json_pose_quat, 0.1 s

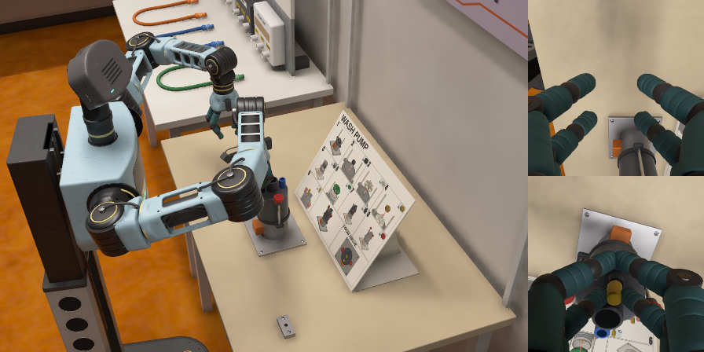R 403 39 197, -1 -4 -100, -41 91 -3, 0, tips 19 -5 129, 19 5 129, -19 11 131, -19 -14 130. L 356 288 205, 0 0 -100, 99 17 0, 32, tips 19 24 131, 19 -24 131, -19 -25 131, -19 25 131. Base. Camera 275 -1283 1277, 9 78 -62, 99 -15 -4
{"right": {"position": [0.403, 0.039, 0.197], "rotation": [0.008, 0.212, -0.977, 0.018], "gripper": 0.000, "thumb": [0.019, -0.005, 0.129], "index": [0.019, 0.005, 0.129], "middle": [-0.019, 0.011, 0.131], "ring": [-0.019, -0.014, 0.130]}, "left": {"position": [0.356, 0.288, 0.205], "rotation": [0.001, 0.645, 0.764, 0.000], "gripper": 0.032, "thumb": [0.019, 0.024, 0.131], "index": [0.019, -0.024, 0.131], "middle": [-0.019, -0.025, 0.131], "ring": [-0.019, 0.025, 0.131]}, "base": [0.000, 0.000, 0.000]}

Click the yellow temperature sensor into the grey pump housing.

{"right": {"position": [0.403, 0.039, 0.189], "thumb": [0.019, 0.007, 0.123], "index": [0.019, -0.015, 0.118], "middle": [-0.019, -0.012, 0.118], "ring": [-0.019, 0.008, 0.119]}, "left": {"thumb": [0.019, 0.024, 0.132], "middle": [-0.019, -0.024, 0.131], "ring": [-0.019, 0.024, 0.131]}}
